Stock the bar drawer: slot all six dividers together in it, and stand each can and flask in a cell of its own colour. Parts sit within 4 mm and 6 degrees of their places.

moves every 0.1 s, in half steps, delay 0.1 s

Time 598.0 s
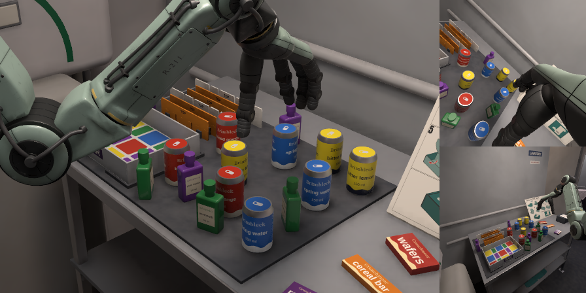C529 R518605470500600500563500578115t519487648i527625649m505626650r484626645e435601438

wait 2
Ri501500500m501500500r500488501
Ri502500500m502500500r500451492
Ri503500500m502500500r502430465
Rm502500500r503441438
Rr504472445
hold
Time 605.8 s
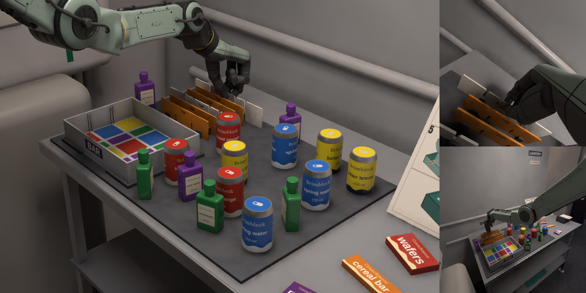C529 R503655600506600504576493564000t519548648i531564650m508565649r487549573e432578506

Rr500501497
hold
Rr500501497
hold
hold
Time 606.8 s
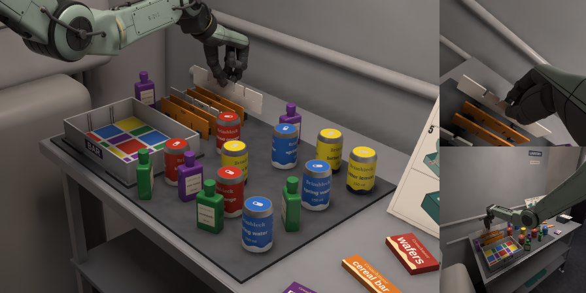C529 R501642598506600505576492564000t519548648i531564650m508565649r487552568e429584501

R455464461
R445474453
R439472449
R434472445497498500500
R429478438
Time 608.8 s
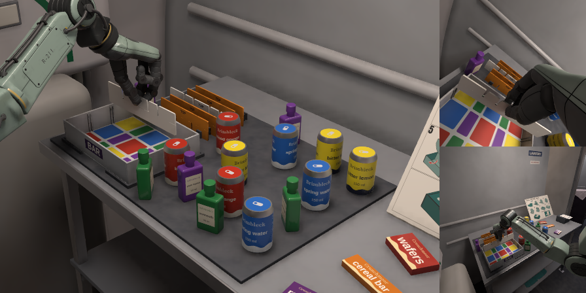C529 R455638558508600503576492565000t519548648i531564650m508565649r487552568e396610458

hold
hold
R498504499500502497500
R497508500501504496500
R499510502
R499510502
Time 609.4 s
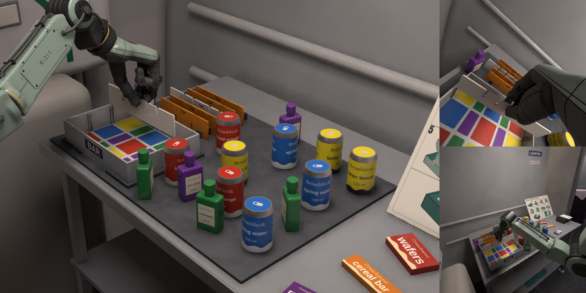C529 R454640558510599503576491564000t519548648i531564650m508565649r487552568e396610457

R498510503
R496510505
R498510503503500500500
R500510500
R501512498503500502500
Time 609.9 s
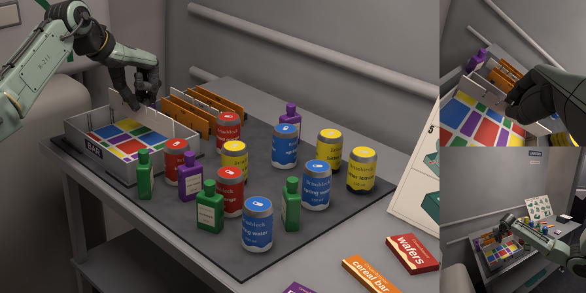C529 R454643558510599504577490563000t519548648i531564650m508565649r487552568e395610456

R502514497505500504500
R502510497
R501504498
hold
hold
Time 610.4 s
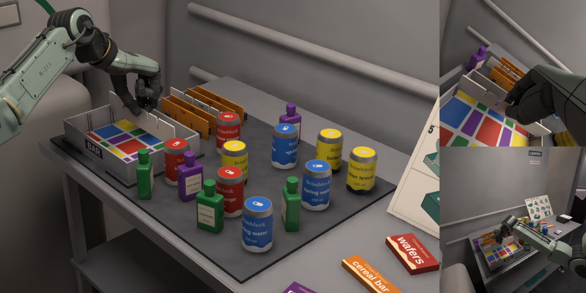C529 R454645558508599506577490563000t519548648i531564650m508565649r487552568e395610455

R499514502498502499500
R499528502
R500532500
R498530499
R500524500
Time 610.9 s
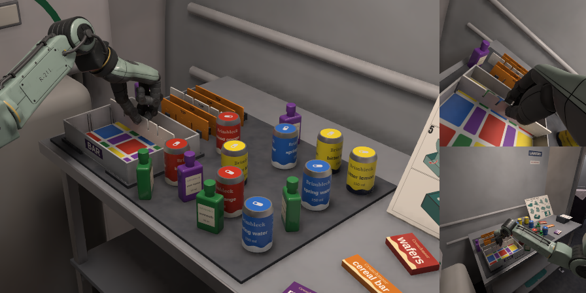C529 R454652558509599505577490563000t519548648i531564650m508565649r487552568e394610454

R500516500t502513495i498493497m500494497
R500510500t501504499i499498499m500498499
R500506500t500499500i500501500m500501500
hold
Ri500501500m500501500
Rt500499500i500501500m500501500
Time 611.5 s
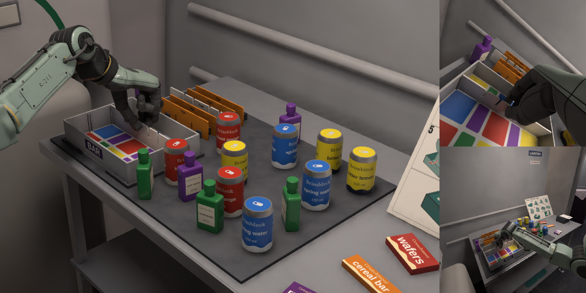C529 R454654558509599506577490563001t519546649i531566650m508567650r487552568e394610454

Rt500497500i500503500m500503500
Rt500495500i500506500m500505500r500499503
Ri500504500m500504500r500497507
Rm500502500r500497508
Rr500498507
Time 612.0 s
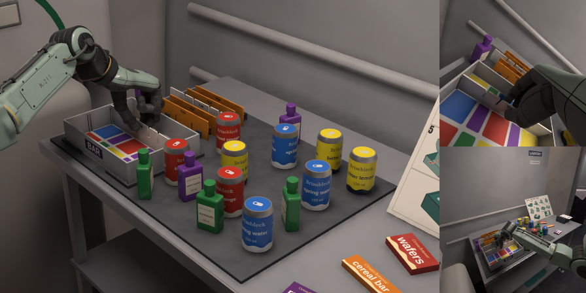C529 R454654558509599505577490563011t519541649i531571650m508572650r487549573e394610454

Rr500500505
Rr500500503
hold
R500488500r500500501
R500462500
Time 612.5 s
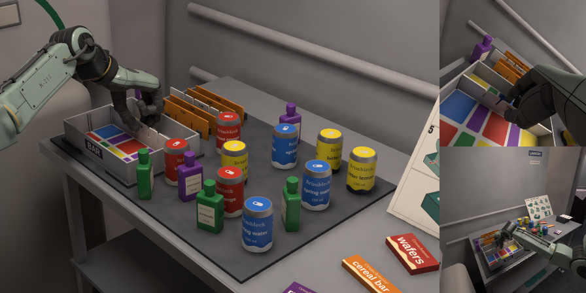C529 R454654558509599505577490563011t519541649i531571650m508572650r487548579e394610454

R506442505t500502500i500498500m500498500
R520436517t501504499i500498499
R537448531497500500500t501500500i500499500m501500500
R554476548496498499500t500500501m500499500
R568502559
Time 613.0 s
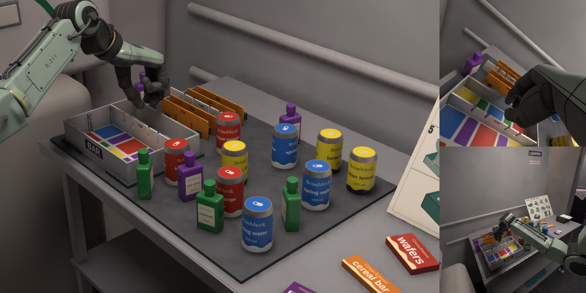C529 R458641562509599505577490563007t520543648i530569650m508570650r487549580e398609461

R576516565497500498500m500499500
R579520568497500498500t500501500
R578522566497498498500
R570522560t500500499
R552526547500498497500
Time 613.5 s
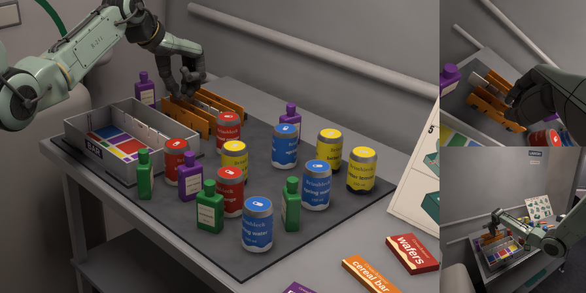C529 R481645581510600501576492564008t519543649i531570650m508569650r487549580e414599485

R533524530
R514512511
hold
R498500499
hold
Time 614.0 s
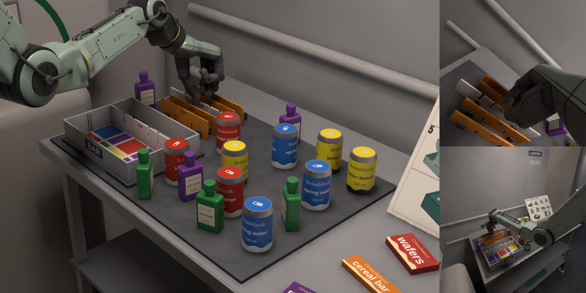C529 R487649586511599500576492565008t520543648i531570650m508569650r487549580e417596489

hold
hold
R500502503
hold
hold
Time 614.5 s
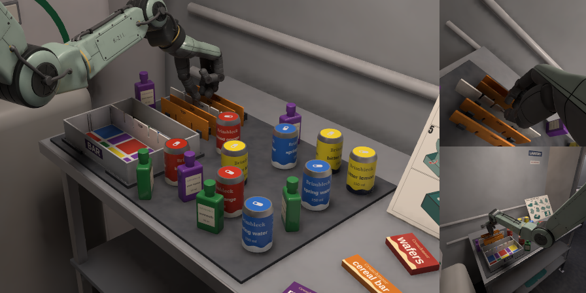C529 R487649586511599501576491565008t520543648i531570650m508569650r487549580e417596489

R500510500
R501520498
R500524497
R500524500t500501500i500498500m500498500
R500518500t500504500i500494500m500495500
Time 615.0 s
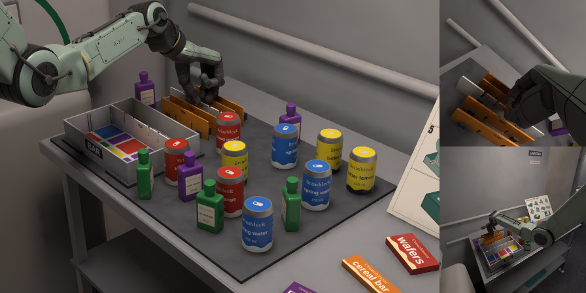C529 R487653586511599501576491565008t520543648i531570650m508569650r487549580e417596489

R500510500
Rt500504500i500494499m500495500
Rt500502499i500498499m500499499
Rt501509497i499496498m500497498r500500498
Rt502515494i498493497m499495497r500500496
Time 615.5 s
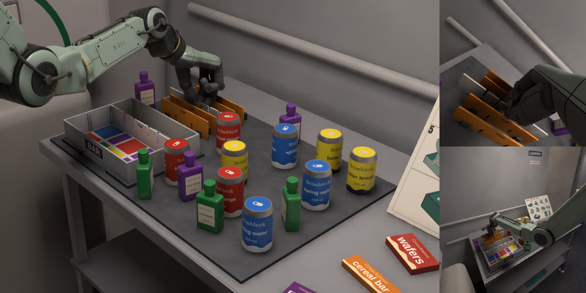C529 R487655586511599501576491565000t520545649i531564650m508564649r487549580e417596489

Rt502517494i498492497m499494497
Rm499493497r500500496
Rr500500497
Rr500500497
R500500497r500501497
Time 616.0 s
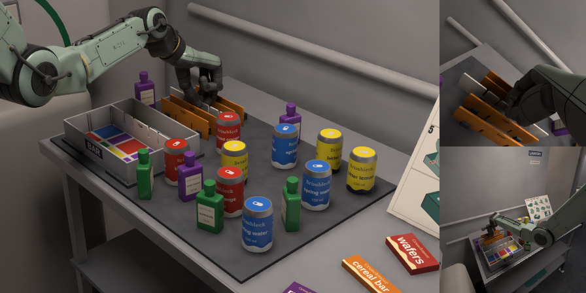C529 R487655587511599501576491565000t520547648i531564650m508564649r487549574e417596489

R498478499
R498450499r500501497
R492422494
R484410485r500501497
R473418477497500500500
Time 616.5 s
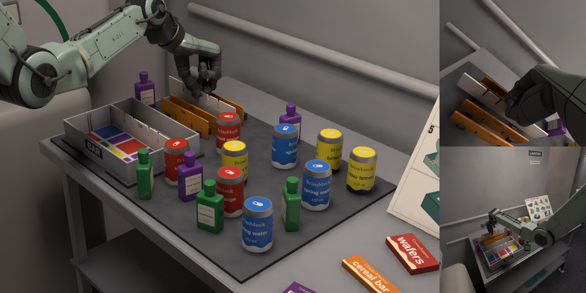C529 R486642585511599501576491565000t520547648i531564650m508564649r487550570e416597488

R461440465
R443470452r499501499
R429494438497500500500
R424506432
R421510432497500500500
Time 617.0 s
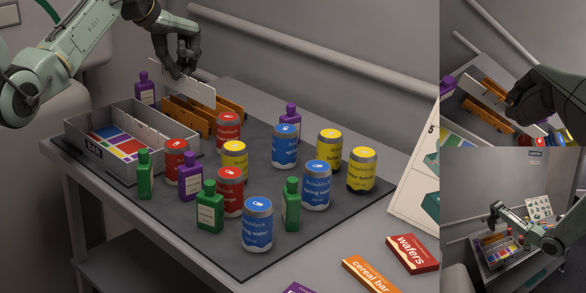C529 R472632573512599500576491565000t520547648i531564650m508564649r486551567e406605475

R421512432496500499500
R421512432
R422514434497500500500
R427516437
R445522451497500500500
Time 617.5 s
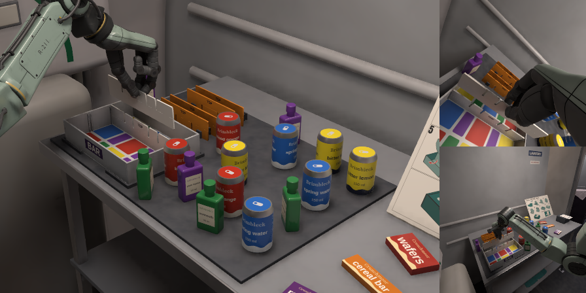C529 R450635554513599499575491565000t520547648i531564650m508564649r486552567e394610454

R464524468
R482516484
hold
hold
hold
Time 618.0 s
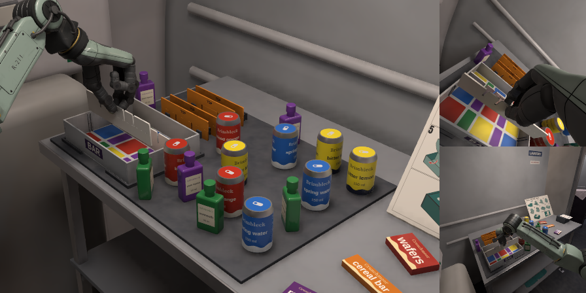C529 R443638548513599498575492565000t520547648i531564650m508564649r486552567e391611449

R500500500
hold
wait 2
R500502500
R499506502497500500500
R500508500
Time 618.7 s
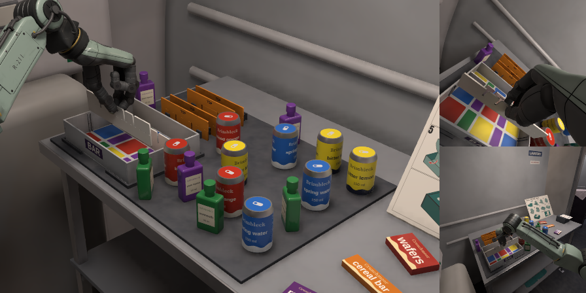C529 R443639548512599497575492565000t520547648i531564650m508564649r486552567e391611449

R499508502
R496510502
R494510505
R496510502502500501500
R500510500503498502500
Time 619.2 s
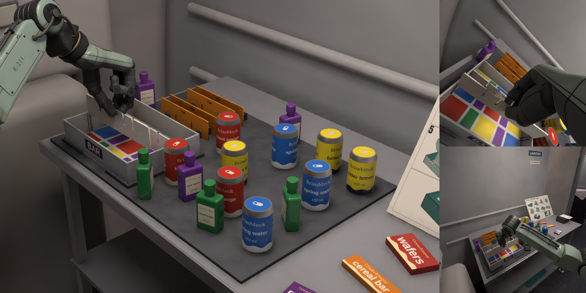C529 R442641549512599496575493565000t520547648i531564650m508564649r486552567e391611449

R502514497505498504500
R504516495
R502510497502502501500
hold
hold
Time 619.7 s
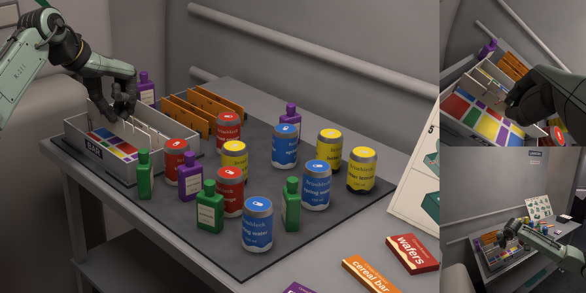C529 R443645548510599499576493565000t519547648i531564650m508564649r486552567e391611447

R500514500
R500526500
R498532499
R500530500502500501500
R500524500
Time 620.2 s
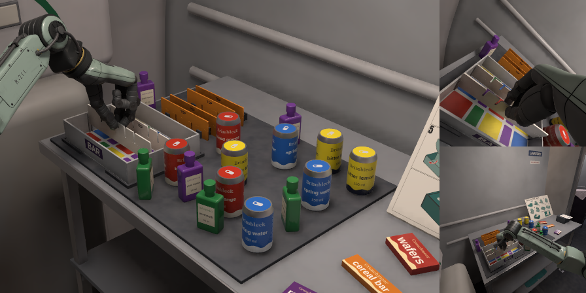C529 R443650548510599499576493565000t519547648i531564650m508564649r486552567e390611445

R500516500t501512496i499494498m500495497
R500510500t500504499i500498499m500498499
R500504500t500499500i500501500m500501500
R500502500
Rt500499500i500501500m500501500
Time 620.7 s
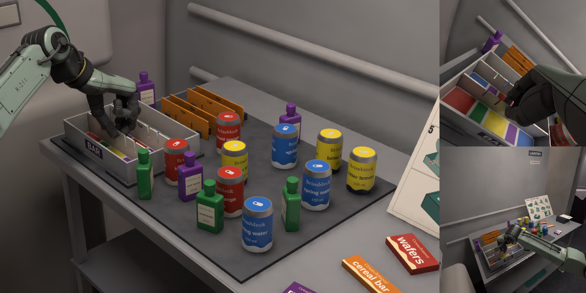C529 R443654548510600499576493565001t519545648i531565650m508565649r486552567e390611445

Ri500501500m500501500
Rt500497500i500503500m500503500
Ri500503500m500503500
Ri500503500m500503500r500499501
Ri500503500m500503500r500498506
hold
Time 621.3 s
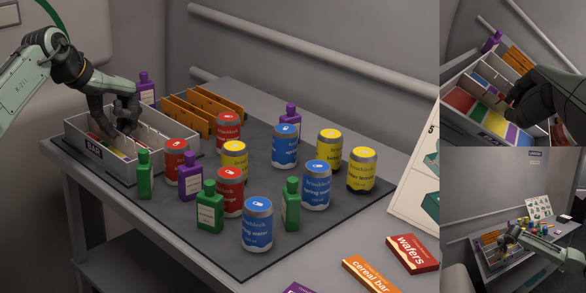C529 R443654548510600499576493565008t519542648i531569650m508569649r486551568e390611445

Ri500502500r501499507
R500494500r501499506
R500470500t500499500r501499506
R505444504t500501500i500499500m500499500
R520436517m500499500
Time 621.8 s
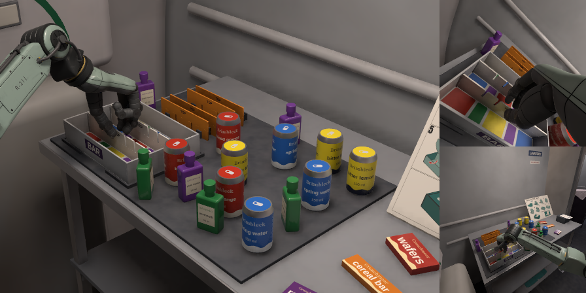C529 R443649548510600500576493565010t519542648i531571650m508571649r487548579e391611446

R537444533t501507498i499497499m500497499r500500498
R560470550502500501500t500499500i499500500m500501500r499500500
R575498564t500504499i500498499m500499499r500500499
R582510570502500501500t501507498i500496499m500497499r500501497
R582510570503500502500t501513496i499494498m500494498r500500496
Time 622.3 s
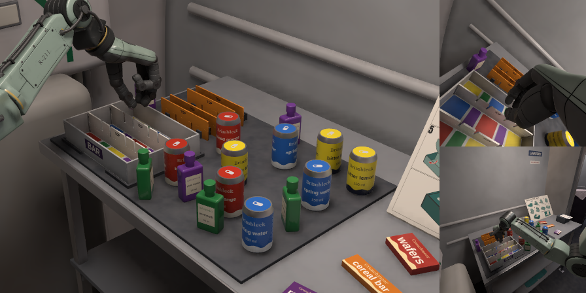C529 R457641561508600500576493565004t520545647i530568649m508569649r487548578e400608465

R584510568t501510497
R585510570504500501500t499492503i501504502m500503502r500499504
R584510571
R582512570504500501500t499491503i501503501r500500504
R578512566t500496501
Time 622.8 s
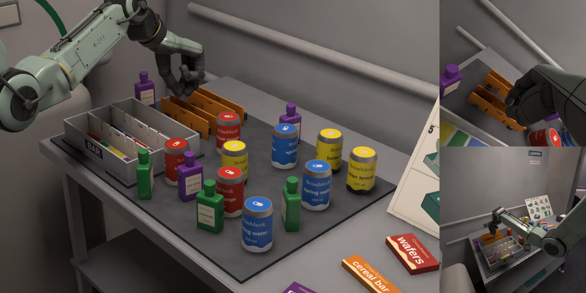C529 R481643580506600502576494565005t519545648i531569650m508569649r487548579e415599485

R573512563503500500500
R560516553503500500500
R545524539
R526522522504500498500
R510510507
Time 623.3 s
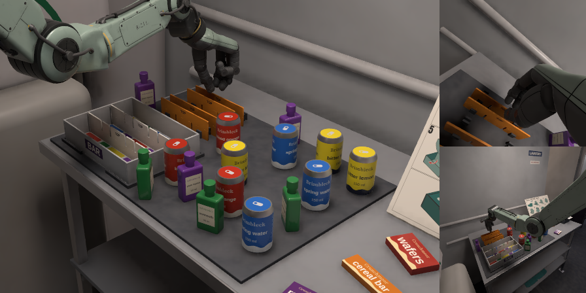C529 R497648595505600503576494565007t519543649i531569650m508569650r487548580e427587499

R500502500503500500500
hold
hold
R500510500
R500518500
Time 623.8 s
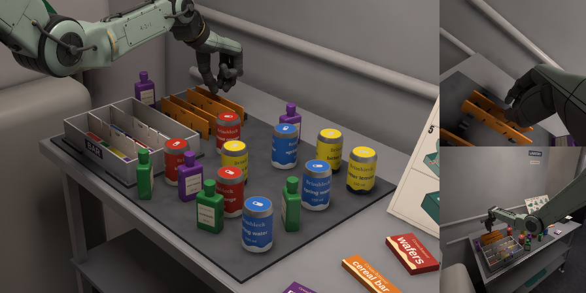C529 R498649595505600505576493565007t519543649i531569650m508569650r487548580e427587498

R500524500
R500524500t500501500
R500520500t500505500i500496500m500496500
R500512500m500495500
Rt500505500i500495500m500495500
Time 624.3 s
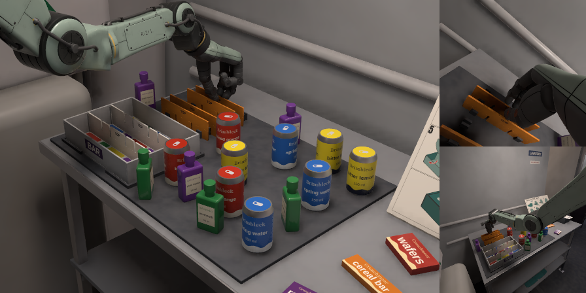C529 R498655595505600505576493565003t519545649i531567650m508567650r487548580e427586499

R500502500t500500499i500495500m501500500
Rt501506498i499498499m500498499r500500499
Rt501513495i498496497m499495497r500500497
Rt502519493i498494496m499492496r500500496
Ri498493497
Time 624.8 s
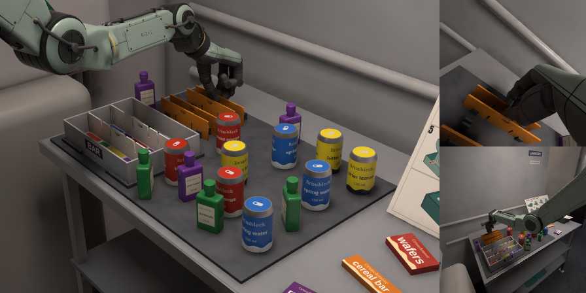C529 R498655595505600505576493565000t519548648i530565649m508565650r487548578e427586499

R498498499t502516494r500500496
R498480499
R500458500i499492497r500500497
R496438495500494500500r500501497
R489430484500488500500
